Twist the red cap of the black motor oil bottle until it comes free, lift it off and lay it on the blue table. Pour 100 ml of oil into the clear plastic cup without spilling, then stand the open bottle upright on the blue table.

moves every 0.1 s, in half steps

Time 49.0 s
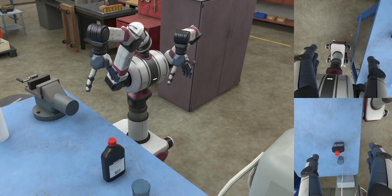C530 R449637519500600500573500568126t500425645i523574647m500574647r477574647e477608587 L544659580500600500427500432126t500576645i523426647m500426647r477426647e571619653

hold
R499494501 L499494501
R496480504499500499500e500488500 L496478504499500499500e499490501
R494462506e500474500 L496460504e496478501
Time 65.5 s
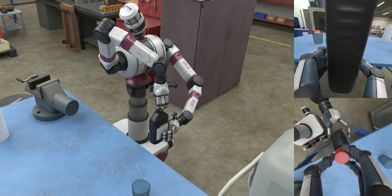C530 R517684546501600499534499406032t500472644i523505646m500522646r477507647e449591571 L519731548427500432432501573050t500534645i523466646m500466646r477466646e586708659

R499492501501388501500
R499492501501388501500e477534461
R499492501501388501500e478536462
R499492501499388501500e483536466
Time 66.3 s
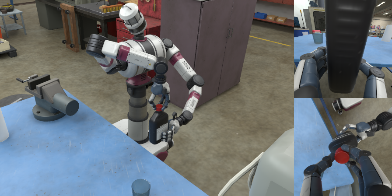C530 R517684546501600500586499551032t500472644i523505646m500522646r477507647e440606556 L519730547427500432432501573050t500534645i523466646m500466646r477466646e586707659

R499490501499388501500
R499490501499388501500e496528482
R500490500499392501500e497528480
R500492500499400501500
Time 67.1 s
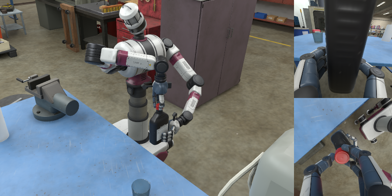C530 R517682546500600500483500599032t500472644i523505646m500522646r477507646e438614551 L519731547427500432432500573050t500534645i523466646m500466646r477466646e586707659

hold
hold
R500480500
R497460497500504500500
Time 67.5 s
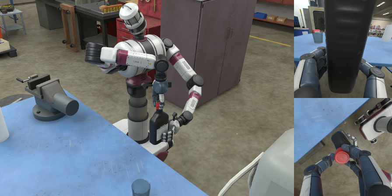C530 R517680546500600500483500599032t500472644i523505647m500522646r477507646e438613551 L519731547427500432432500573050t500534645i523466646m500466646r477466646e586707659

R479454482500518500500
R457464464500538500500e460504503
R434486441500562500500
R423508430500582500500
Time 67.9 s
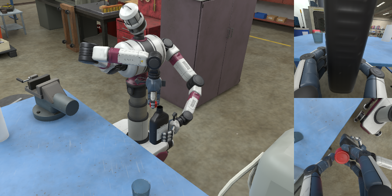C530 R509674539501600500510500599032t500472644i523505647m500522646r477507646e430613552 L519731548427500432432500573050t500534645i523466646m500466646r477466646e586708659

R429530436500590500500
R439546445500592500500
R452560455499592501500e469526495
R460568464499592501500
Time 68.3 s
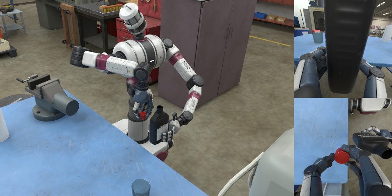C530 R494685525501600500576500565032t500472644i523505647m500522646r477507646e420618552 L519731548427500432432500573050t500534645i523466646m500466646r477466646e586708659

R469574472500592500500
R473576476500590500500
R474578478500590500500e496522490
R474580478500592500500e497526489
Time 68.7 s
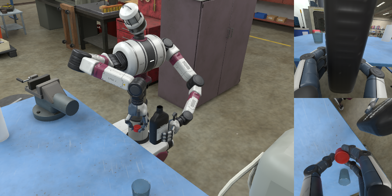C530 R488702520500600500600500503032t500472644i523505647m500522646r477507646e418622551 L519731548427500432432500573050t500534645i523466646m500466646r477466646e586707659

R474586478499592499500e503524489
R474592478499592499500e507524487
R477602480499588499500e515526484 L501496501
R481610482500580500500e525532480
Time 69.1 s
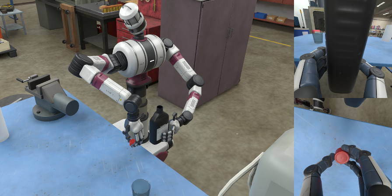C530 R483723515500600500581500441032t500472644i523505647m500522646r477507646e419628548 L519731548427500432432500573050t500534645i523466646m500466646r477466646e586707659

R489604489500554500500
R494590494499526499500i500491496m500479491
R496570499
R499550501499502499500
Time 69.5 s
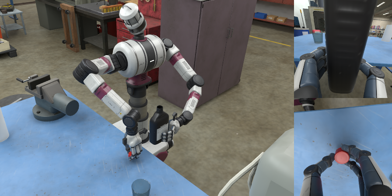C530 R482741514500600500568500427032t500472644i523505647m500522646r477507646e425634544 L519731548427500432432500573050t500534645i523466646m500466646r477466646e586708659

R501530501
R500516500
hold
hold
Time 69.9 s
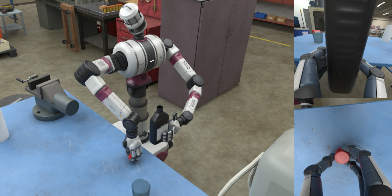C530 R482744514500600500568500427032t500472644i523505647m500522646r477507646e427636543 L519731548427500432432500573050t500534645i523466646m500466646r477466646e586708659

hold
R501504501t500517495i500495498m500489496r500489495
Rt500499500i500499500m500499500r500499500
R500502500t500498500i500502500m500501500r500501500
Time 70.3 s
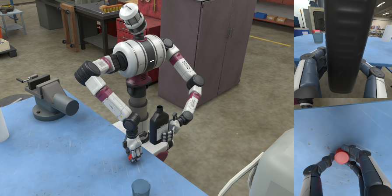C530 R482745514500600500568500427035t500470644i523506647m500523646r477508647e427636543 L519731548427500432432500573050t500534645i523466646m500466646r477466646e586708659

Rt500498500i500503500m500503500r500502500
Rt500498500i500505500m500504500r500504500
Rt500493500i500513500m500508500r500512500
Rt500487500i500524499m500513500r500525499
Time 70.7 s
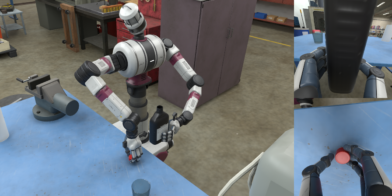C530 R482745514500600500568500427045t500466644i523513646m500529646r477515647e427636543 L519731548427500432432500573050t500534645i523466646m500466646r477466646e586708659

Rt500491500i500533498m500510500r500526498
Rt500497500i500522499m500505500r500519499
Rt500502500i500508500m500500501r500507500
R500490500t500494500i500508501m500508500r500509501
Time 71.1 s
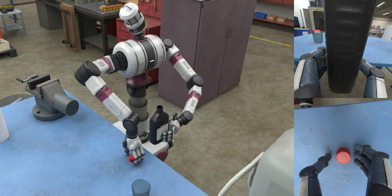C530 R482745514500600500568500427058t500460644i523537646m500536647r477537646e427636543 L519731548427500432432500573050t500534645i523466646m500466646r477466646e586708659

R499474501t500485500i500514501m500516500r500515501e487494504
R499458501506500494500t500486501m500515500e466496509
R499448501514500486500t500491500i500509500e449506512
R501444501527500473500t500496500e434524513
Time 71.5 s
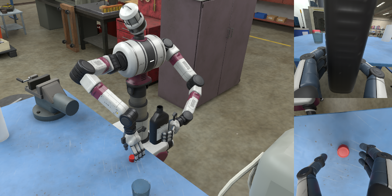C530 R482735514508600506568499427086t500448645i523551646m500551647r477551647e421635545 L519731548427500432432500573050t500534645i523466646m500466646r477466646e586708659

R501446501538500462500
R503452503543500456500
R506458506546500453500
R509462508548500452500
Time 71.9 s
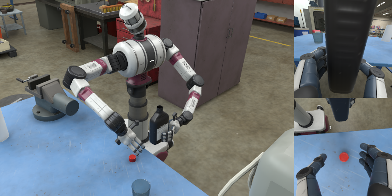C530 R484725516538585536568500427087t500447645i523552646m500552647r477551647e410644547 L519731548427500432432500573050t500534645i523466646m500466646r477466646e586707660

R511466511546500450500
R516470513546500450500
R519474515546500450500
R523478520548500452500
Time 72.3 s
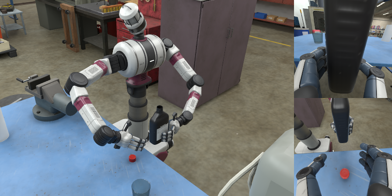C530 R488718519563551559568499427087t500447645i523552646m500552647r477551647e411652545 L519731548427500432432500573050t500534645i523466646m500466646r477466646e586707659

R527480524548500452500
R530484527543500453500
R531488531539500457500
R533492532531500469500
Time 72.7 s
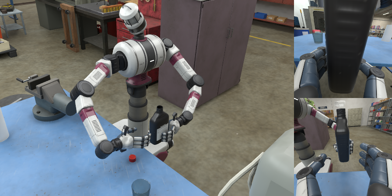C530 R494714525573510568568499427087t500447645i523552646m500552647r477551647e418662543 L519731548427500432432500573050t500534645i523466646m500466646r477466646e586707660

R533494532521500481500
R523494525511500491500
R511498514
hold
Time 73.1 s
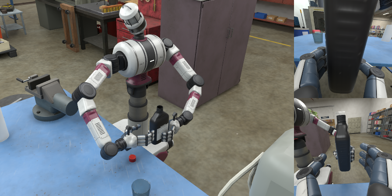C530 R498712529573500568568500427087t500447645i523552646m500552647r477551647e420665542 L519731548427500432432500573050t500534645i523466646m500466646r477466646e586707659

hold
hold
R514500517t500508500i500495500m500495500r500495500
R531500531
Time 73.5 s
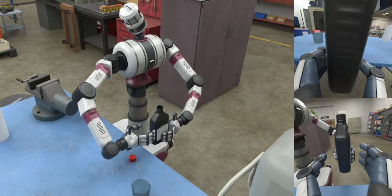C530 R501713531573500568568500427082t500450645i523550646m500550647r477549647e420665542 L519731548427500432432500573050t500534645i523466646m500466646r477466646e586707660

R546498545t500506500i500495500m500495500r500495500
R553498552t500502500i500495500m500495500r500495500e497502500
R550500549i500495500m500495500r500495500e500502500
R543500542
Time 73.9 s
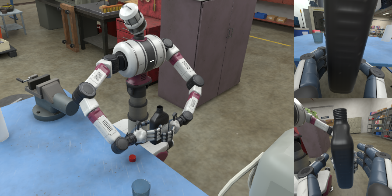C530 R511713541573500568568500427073t500453645i523544646m500544647r477544647e420664542 L519731548427500432432500573050t500534645i523466646m500466646r477466646e586708659

R534498534t500502500r500498500
R526498525t500501500i500498500r500499500
R513498513t500511500i500493500m500494500r500494500
Rt500503500i500498500m500498500r500498500
